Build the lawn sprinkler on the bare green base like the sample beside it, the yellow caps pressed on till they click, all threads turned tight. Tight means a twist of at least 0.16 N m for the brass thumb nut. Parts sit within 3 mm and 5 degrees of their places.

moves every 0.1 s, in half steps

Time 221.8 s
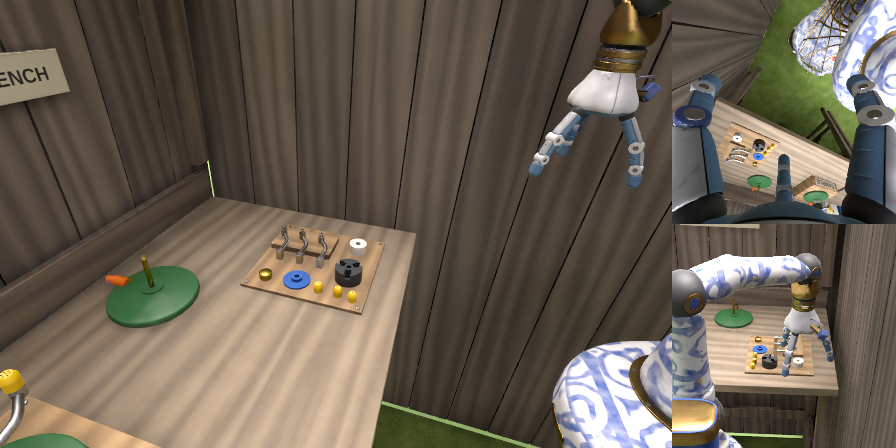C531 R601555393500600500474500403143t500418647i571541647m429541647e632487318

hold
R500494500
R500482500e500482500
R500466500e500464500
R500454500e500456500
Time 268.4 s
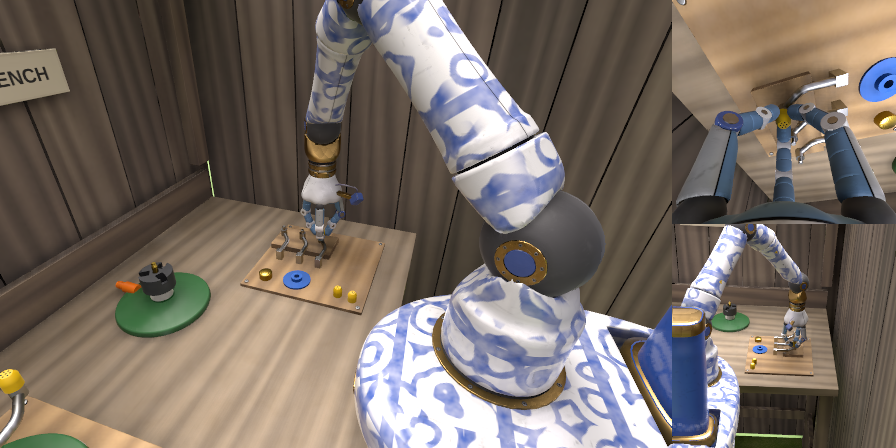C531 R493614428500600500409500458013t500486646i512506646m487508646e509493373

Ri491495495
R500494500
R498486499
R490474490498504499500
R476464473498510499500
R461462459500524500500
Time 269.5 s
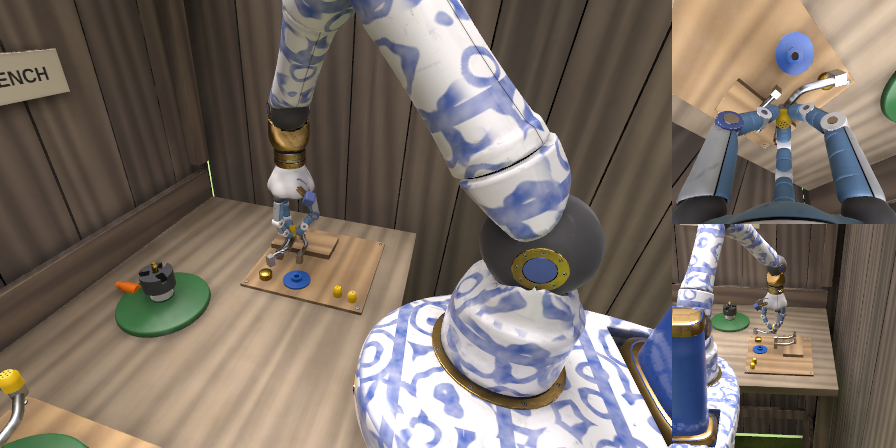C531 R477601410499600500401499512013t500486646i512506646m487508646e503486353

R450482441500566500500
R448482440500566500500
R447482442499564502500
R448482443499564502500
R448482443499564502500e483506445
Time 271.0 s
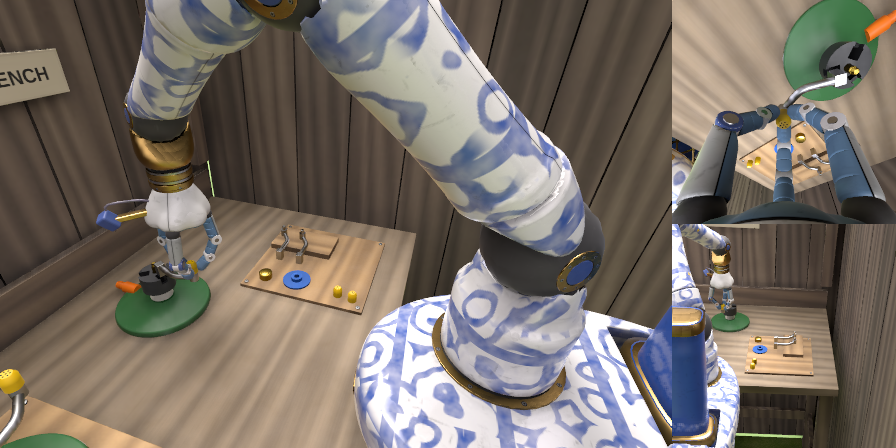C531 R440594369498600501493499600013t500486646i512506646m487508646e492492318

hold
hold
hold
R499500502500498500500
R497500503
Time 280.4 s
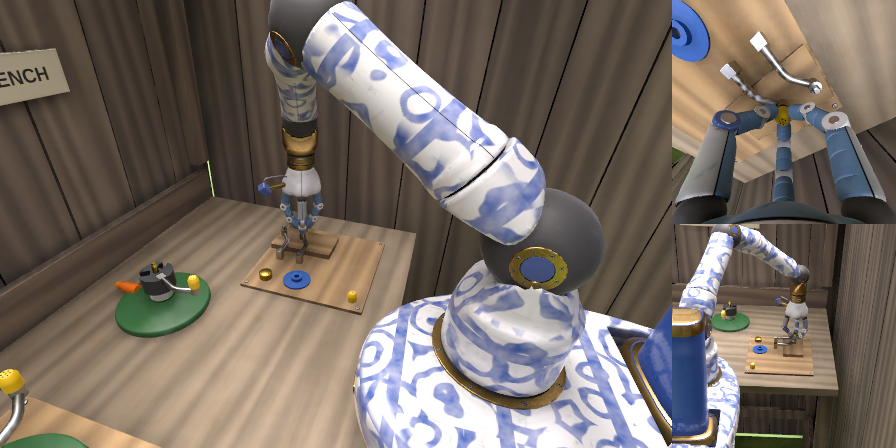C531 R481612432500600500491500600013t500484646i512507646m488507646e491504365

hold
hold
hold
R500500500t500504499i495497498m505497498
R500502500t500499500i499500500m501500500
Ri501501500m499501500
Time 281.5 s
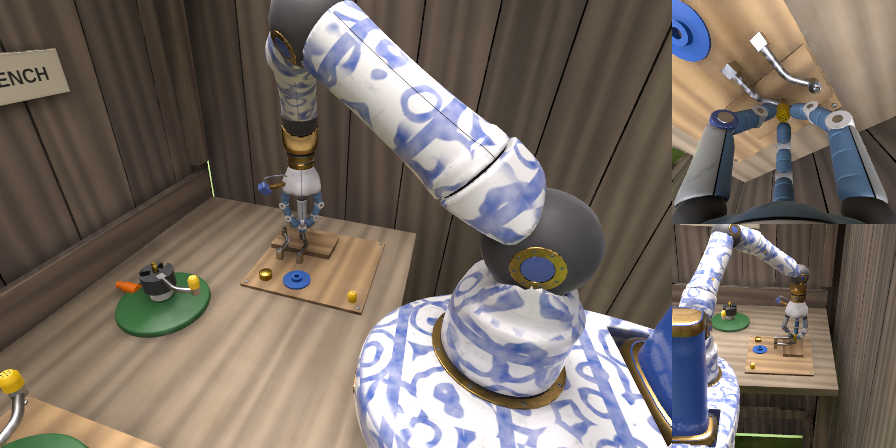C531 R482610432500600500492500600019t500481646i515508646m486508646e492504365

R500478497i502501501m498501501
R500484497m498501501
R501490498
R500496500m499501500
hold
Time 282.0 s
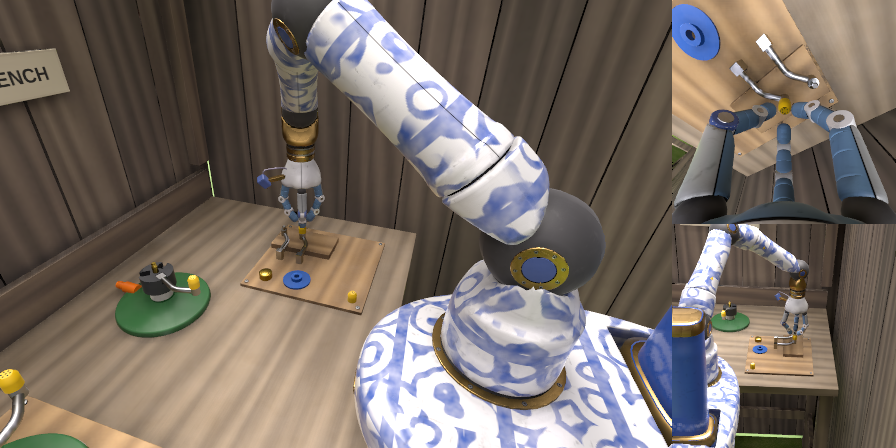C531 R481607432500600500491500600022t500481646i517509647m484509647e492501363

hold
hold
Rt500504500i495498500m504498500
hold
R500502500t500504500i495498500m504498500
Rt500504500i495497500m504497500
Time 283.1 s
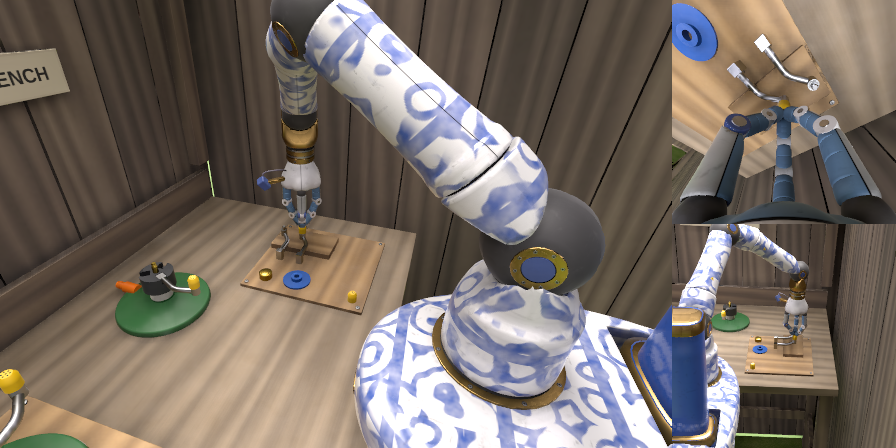C531 R481608432500600500492500600001t500491647i506504648m492504647e492502364

R500510500i498499499m503498499
R500514500t500505497i493496496m506497497
R498518499t500507496i491494494m508495495
R498520499i490494494
R500522497i490495495m509496495
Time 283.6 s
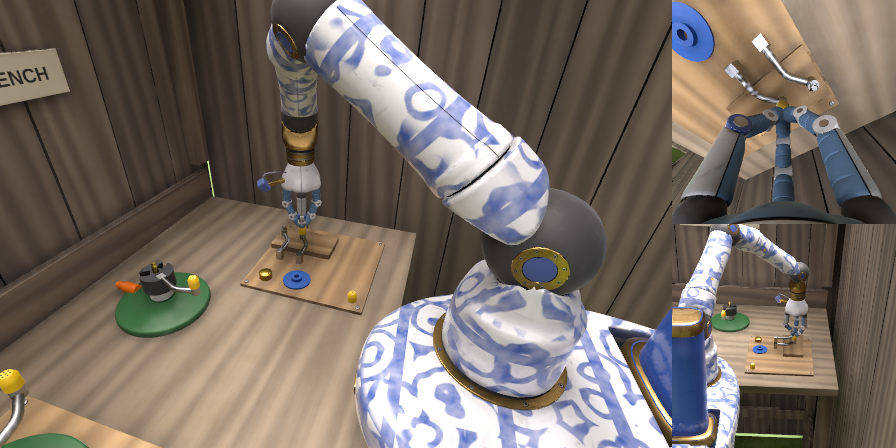C531 R481609432500600501492499600000t500492647i506503647m492503647e492503364

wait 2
R500512497t500504497i492496496m507497496
R500502497t500496499i501501498m499501498
R501496498t500487500i511506500m491506500e497502495
R500490500t500485500i515508500m488508500
R500490500
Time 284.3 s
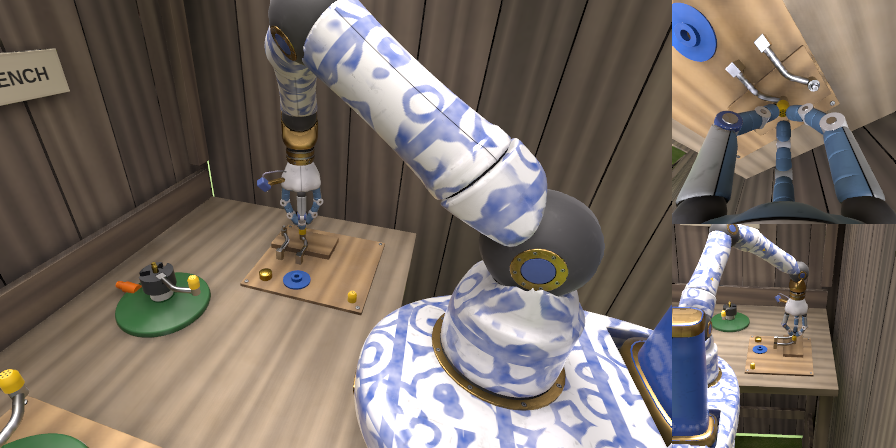C531 R481608432500600500491500600017t500482646i513507646m486508646e492503363

hold
Ri503502500
hold
hold
R501514498t500502500i497499500m502499500
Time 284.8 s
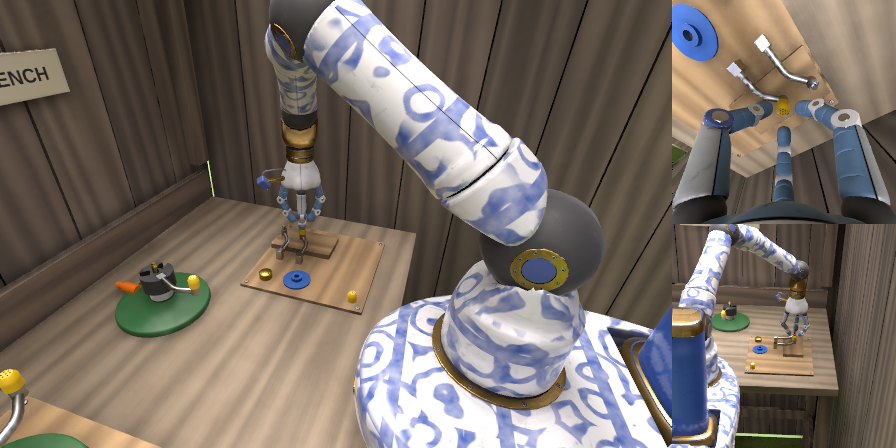C531 R481608432500600500491500600031t500477646i520511647m480512646e492502363

R501528498t500504500i496498500m504498500
R501528498i496498500
R501522498t500504500i496497500m504498500
R501512498t500504500i496497500m504498500
R500504500t500504500i496498500m504498500
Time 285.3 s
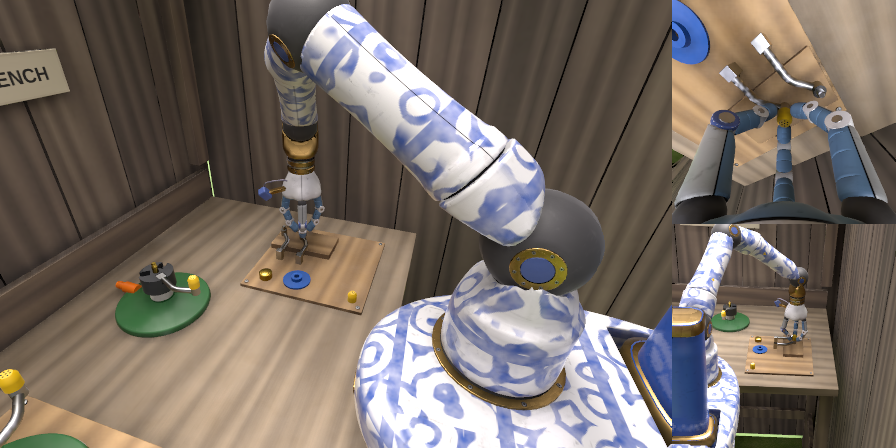C531 R482613431500600500492500600019t500483646i515508647m485509647e491505365

Rt500504500i495498500m504497500
Rt500504501i495498500m504497500
Rt500500499i498499499m502499499
Rt500503498i494497496m506497496
R500500500t500506496i490494494m510495494
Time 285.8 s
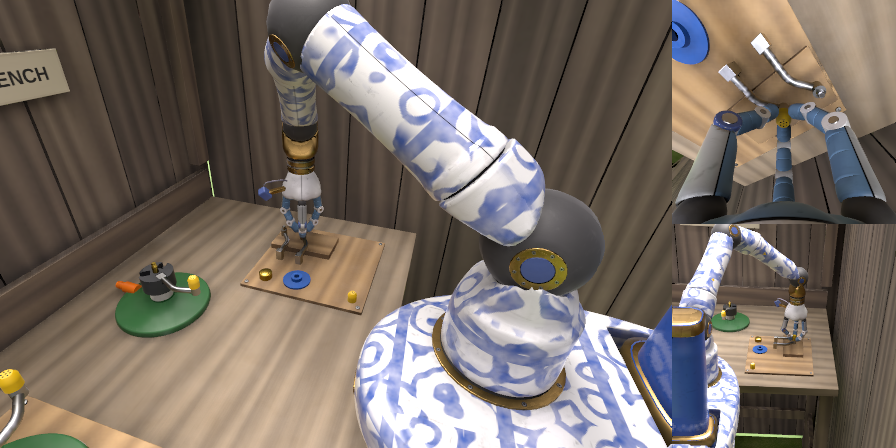C531 R482613431500600500491500600014t500484646i513507647m487507646e491505365

R498492499t500507497
R494480495i491495495
R483470486500498500500
R469464475500492500500
R449464461500474500500
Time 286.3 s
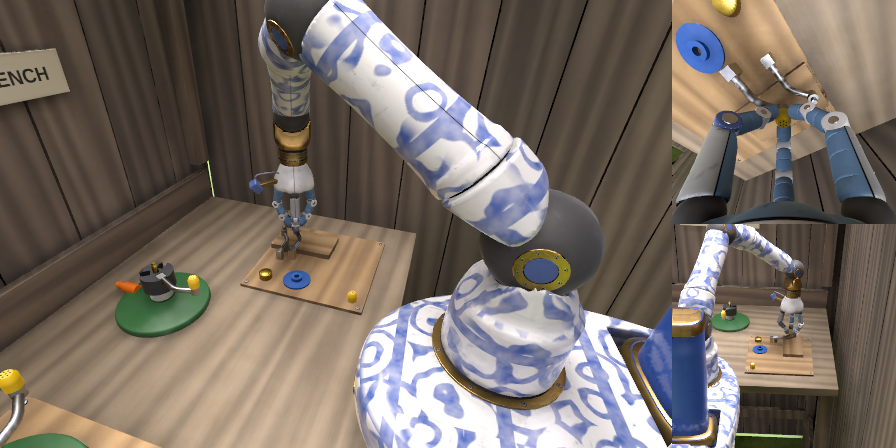C531 R476607427500600500486500599013t500485646i512506646m487507646e491502361

R435468450500458497500
R430474446500450497500
R433478449500446500500
R435480450500444500500e494490469
R435480450500442500500e493494471
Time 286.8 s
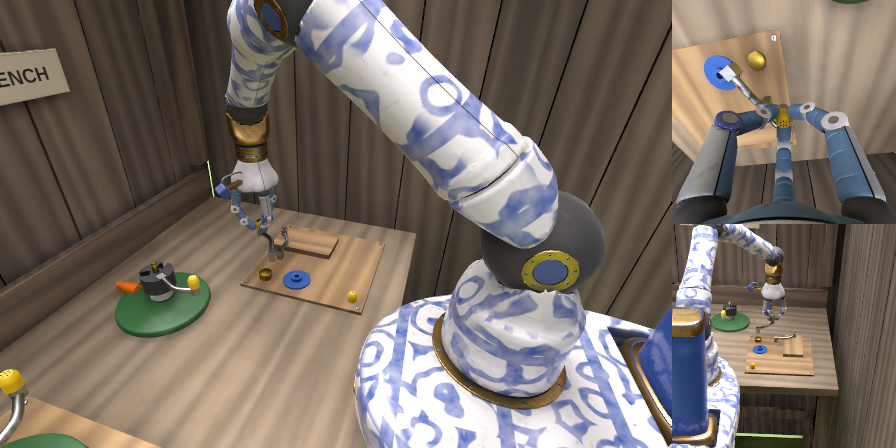C531 R458600413501600501441500581013t500485646i512506646m487507646e490497351

R433480449498442499500
R435480450498444499500
R435480450500444500500
R435480450500444500500
R435480450498444499500
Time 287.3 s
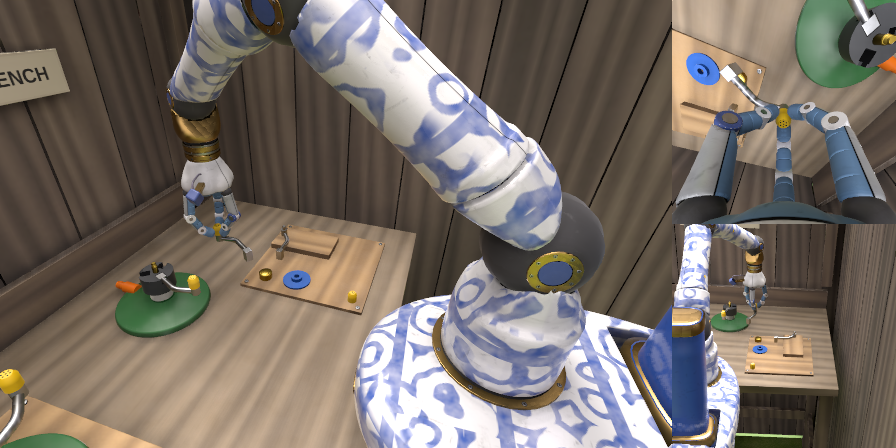C531 R442595401501600502410500543013t500485646i512506646m487507646e489496345

R435480450498444499500
R435480450498444499500
R435480450500444500500
R436480451500444500500
R436480448498444499500
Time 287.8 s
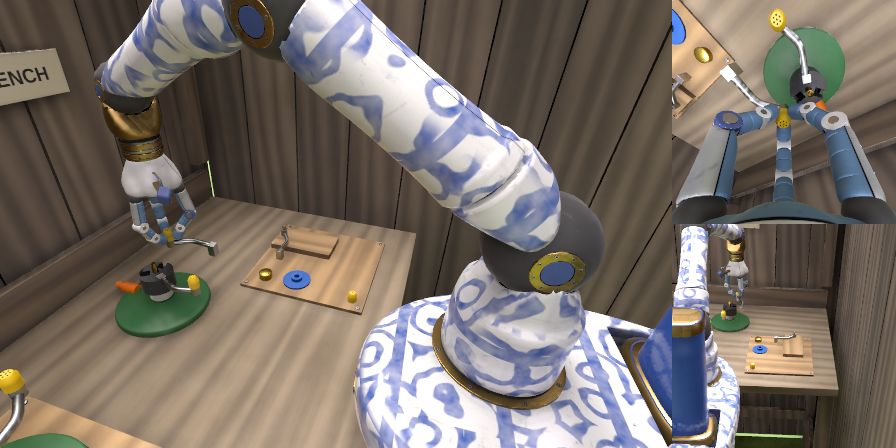C531 R423589385502600502401502486013t500485646i512506646m487507646e486499342

R435480450498444499500
R435482450498444499500e476532491
R435482450497444500500
R433488449497446500500
R436508451500458500500
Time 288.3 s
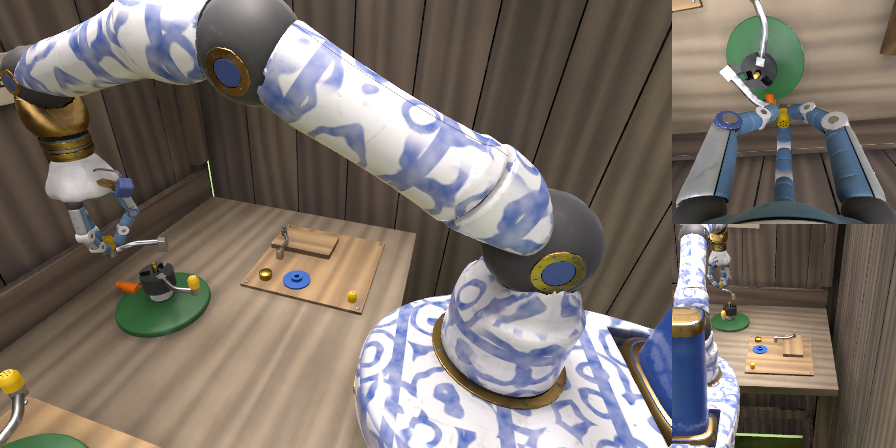C531 R405585371502600502421503439013t500485646i512506646m487507646e479509341

R443530456500470500500
R461538471499484502500
R485534490
R498520499
R500508500500500500500
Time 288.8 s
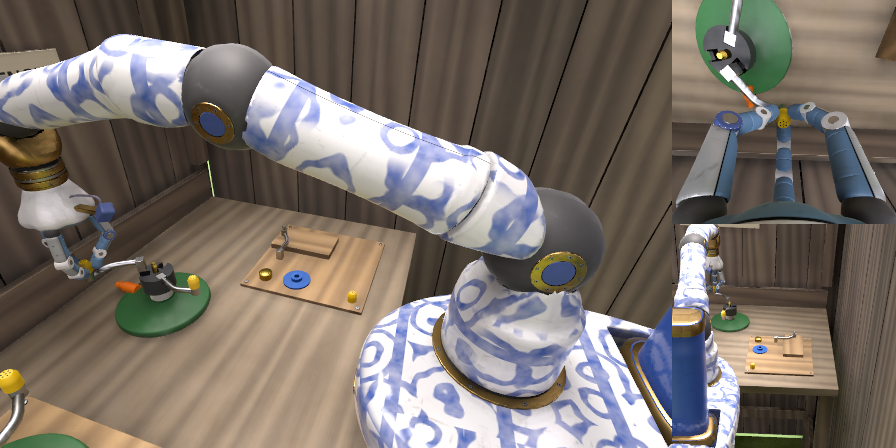C531 R398593366502600502428503431013t500485646i512506646m487507646e474520341

hold
hold
hold
hold
R503500500497498500500
R506502499494498501500
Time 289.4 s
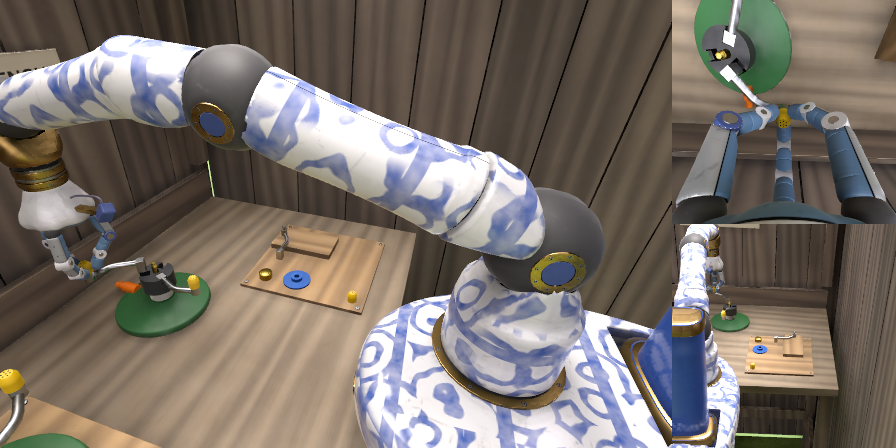C531 R398593366502600500429502430013t500485646i512506646m487507646e474520341

R506504499494498501500t500507497i491496496m508495497
R504504501496498499500
R503504500
R503504500
R501508498m509495495
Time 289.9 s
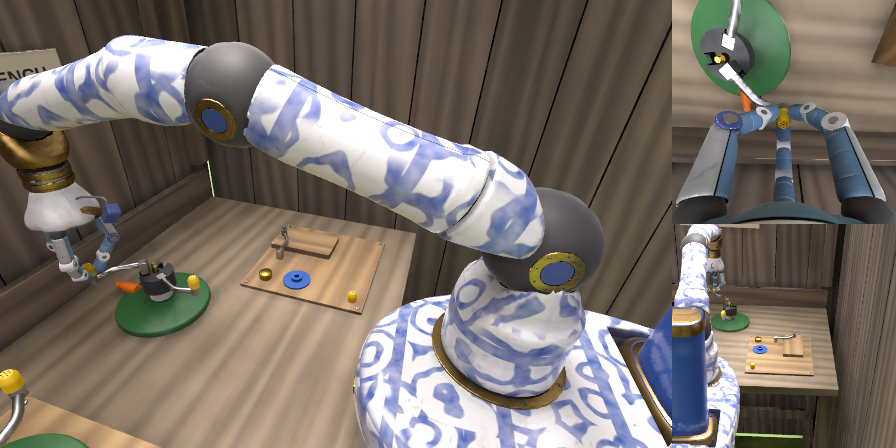C531 R399595366502600498429500429013t500486646i512507646m487507647e474520342

R500510500
R500508500
R500504500
R500502500
hold
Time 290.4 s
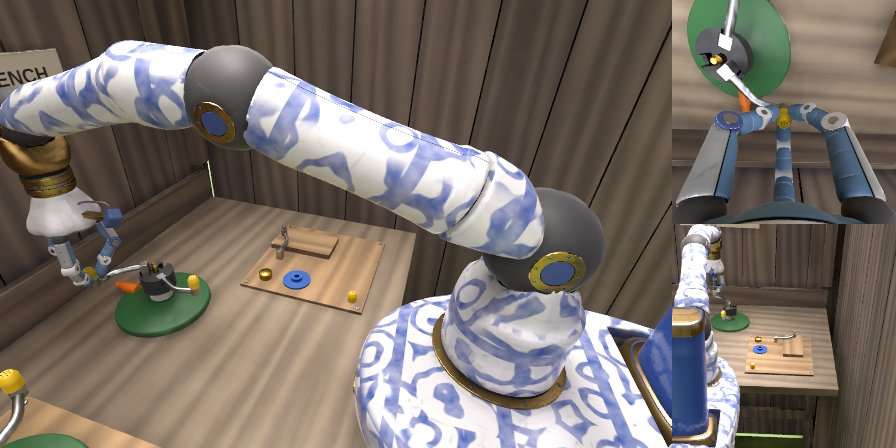C531 R399596366502600498429500429013t500486646i512507646m487507647e474520342

hold
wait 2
R500494500497498507500
R502488501494494513500
R504486501494494511500
R503490500497496507500
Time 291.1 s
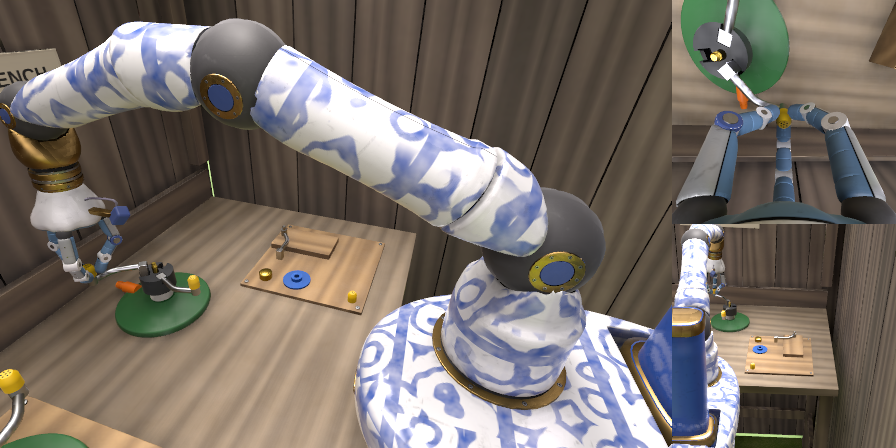C531 R399595366496600495431493427013t500486646i512507646m487507646e476514342

R500498500i492495495m510496495
R502502501499500502500
R500506500
R500510500
R500510500
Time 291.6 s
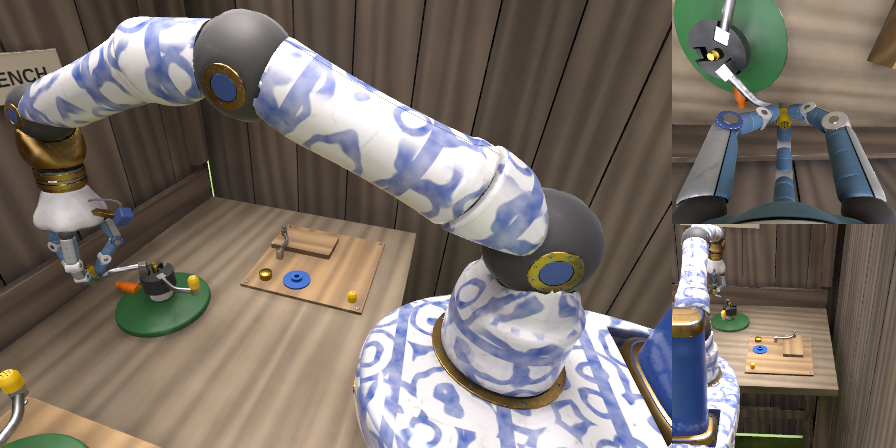C531 R399596366494600494432491427013t500486646i512507646m487507646e477513342

hold
R500502500
hold
hold
hold
hold
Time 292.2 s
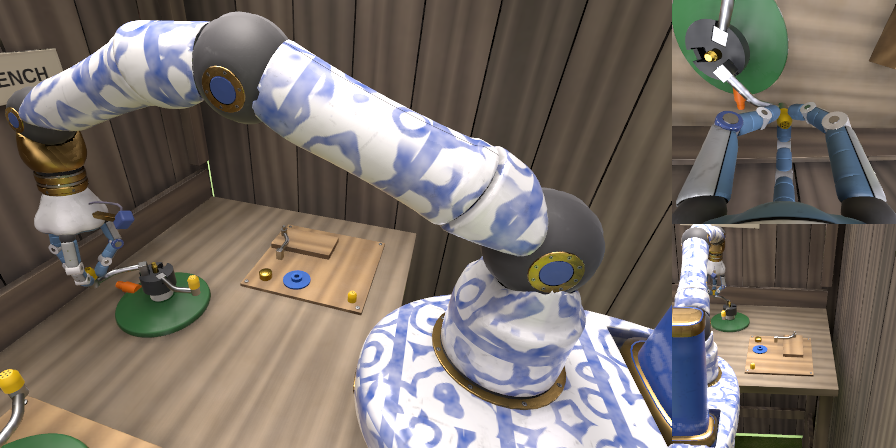C531 R399596366494600494432491427013t500486645i513507646m487507646e477514342

R503506503495500506500
R503514505490500512500
R502518504490500512500
R502520501494500508500
R502516501496500505500
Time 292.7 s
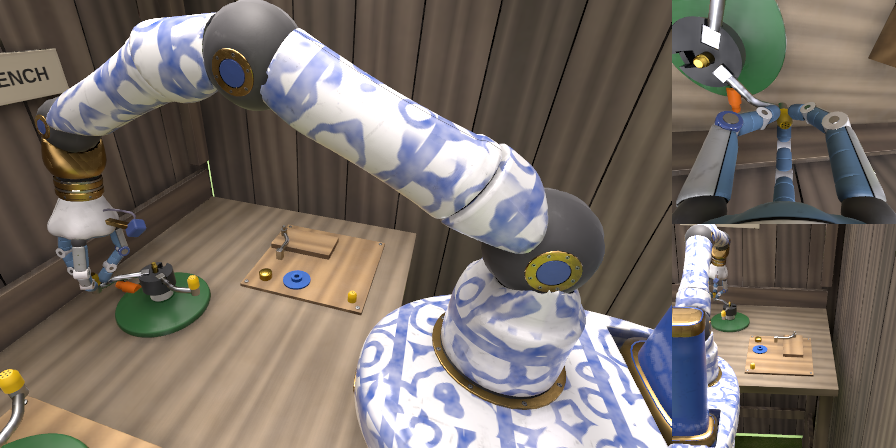C531 R400600367487598488433482428013t500486645i512507646m487508646e479511345

R500510500
R500506500
hold
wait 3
Rt500503499i493496497m508497496
R500498500t500501500i498499499m503499499
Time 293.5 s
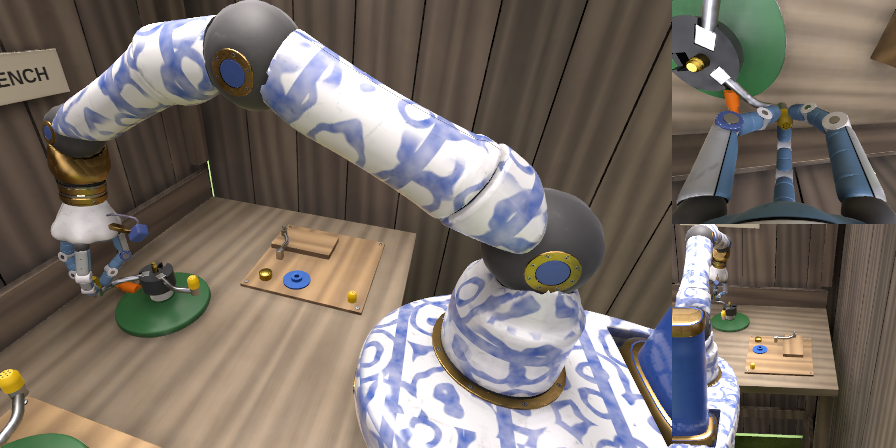C531 R400602367486598487433481428013t500487645i512507646m487508647e479511346

Rt500499500i501500500m499500500
R500496500t500499500i501500500m499500500
R500494500t500498500i501501500m499501500
R500492500t500497500i502501500m498501500
R502482501t500493500i505503499m495503499
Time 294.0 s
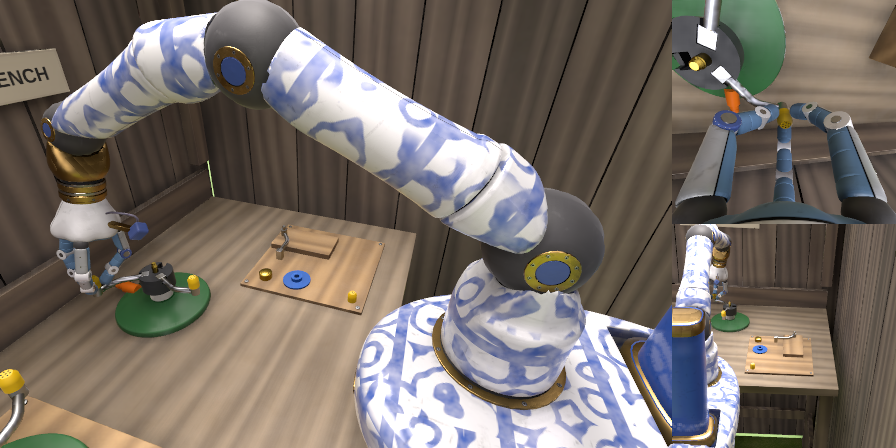C531 R400601367486598487433481428018t500484645i514509647m485509647e479511346

R506470502t500491501i508504500m493504500
R523452503t500492501i507504500m494503500
R545444505m496502500e534444486
R572460509500502497500
R594486511502506494500t500499500
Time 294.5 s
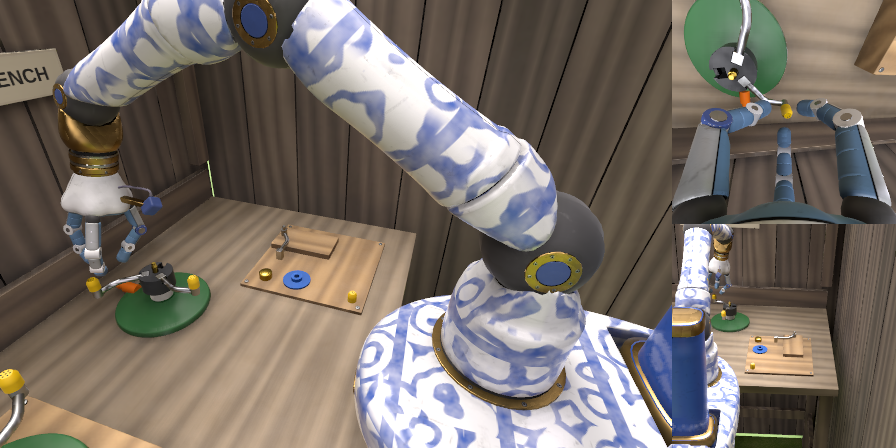C531 R409590368486598487433481429036t500475646i522513646m478513647e486499344

R602506513502506494500
R605516513503506493500
R607518514503506493500
R607518514503506493500
R605518513503506493500
